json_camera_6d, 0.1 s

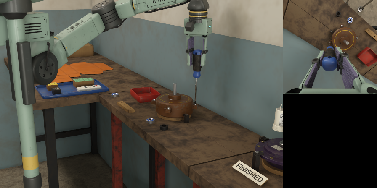R 198 -120 1340, 2 96 29, -86 -13 49, 31. Base. Camera 1282, 0 -96 -28
{"arm": {"position": [0.198, -0.120, 1.340], "rotation": [-0.511, 0.263, -0.818, -0.859, -0.133, 0.494], "gripper": 0.031}, "base": [0.000, 0.000, 0.000]}

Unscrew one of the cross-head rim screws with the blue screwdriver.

{"arm": {"position": [0.199, -0.119, 1.341], "rotation": [-0.039, 0.304, -0.952, -0.999, 0.000, 0.042], "gripper": 0.022}, "base": [0.000, 0.000, 0.000]}
